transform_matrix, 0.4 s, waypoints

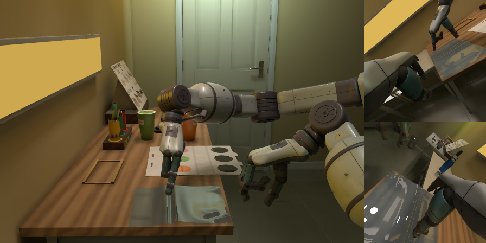R 845 -44 929, 9 1 -100, 7 100 2, 86, tips 21 -14 152, 22 130 153, 8 54 93. L 623 121 955, 20 1 -98, -98 -1 -20, 20, tips 21 -30 154, 23 -86 155, 9 -54 93. Base. Camera 802 932 1359, 1 -97 -25, -100 -1 -1
right matrix: -0.993 0.074 0.094 0.845 0.075 0.997 0.012 -0.044 -0.093 0.019 -0.996 0.929; gripper: 0.086; thumb: 0.021 -0.014 0.152; index: 0.022 0.130 0.153; middle: 0.008 0.054 0.093
left matrix: 0.012 -0.980 0.199 0.623 -1.000 -0.011 0.007 0.121 -0.005 -0.199 -0.980 0.955; gripper: 0.020; thumb: 0.021 -0.030 0.154; index: 0.023 -0.086 0.155; middle: 0.009 -0.054 0.093
base: 0.000 0.000 0.000

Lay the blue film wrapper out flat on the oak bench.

right matrix: -0.995 -0.008 0.101 0.850 -0.007 1.000 0.009 -0.041 -0.101 0.008 -0.995 0.928; thumb: 0.022 -0.014 0.151; index: 0.021 0.129 0.153; middle: 0.008 0.054 0.092
left matrix: 0.012 -0.980 0.198 0.623 -1.000 -0.011 0.006 0.121 -0.004 -0.198 -0.980 0.955; thumb: 0.021 -0.029 0.154; index: 0.022 -0.086 0.155; middle: 0.009 -0.054 0.092
